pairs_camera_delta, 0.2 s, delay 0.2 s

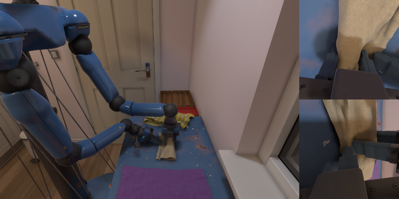R 60 251 919, 86 48 18, 50 -73 -46, 0. L 118 251 912, 4 87 48, -99 -1 10, 41. Base. Camera 1504, -5 -87 -48

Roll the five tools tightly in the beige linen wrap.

R: position x=-3 y=-2 z=-2 rotation rx=-0.1 ry=-0.4 rz=+0.7 grip=+1 | L: position x=+0 y=+0 z=+0 rotation rx=+0.0 ry=+0.1 rz=-0.1 grip=+3 | base forward=+0 left=+0 turn_left=+0.0
